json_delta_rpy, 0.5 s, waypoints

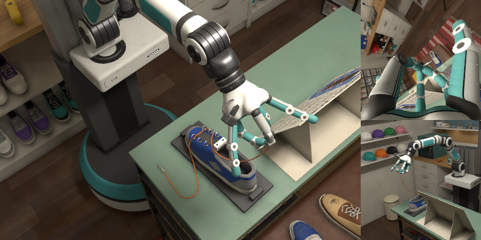R 838 -30 385, 72 0 -69, -66 30 -69, 2, tips 0 -8 134, 94 -30 143, 7 8 134, -6 7 134, -100 -32 140. Base. Camera 1087 -420 1114, -48 33 -81, 66 75 -8

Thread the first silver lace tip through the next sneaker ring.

{"arm": {"position": {"x": -0.1, "y": -0.3, "z": -0.1}, "grip": 0.00, "thumb": {"thumb_x": 0.0, "thumb_y": 5.3, "thumb_z": -3.9}, "index": {"index_x": -0.3, "index_y": 0.1, "index_z": 0.1}, "middle": {"middle_x": -4.0, "middle_y": -4.8, "middle_z": -4.0}, "ring": {"ring_x": 3.0, "ring_y": -2.9, "ring_z": -3.2}, "little": {"little_x": -1.9, "little_y": -0.6, "little_z": -1.7}}, "base": {"forward": 0.0, "left": 0.1, "turn_left": 0.0}}
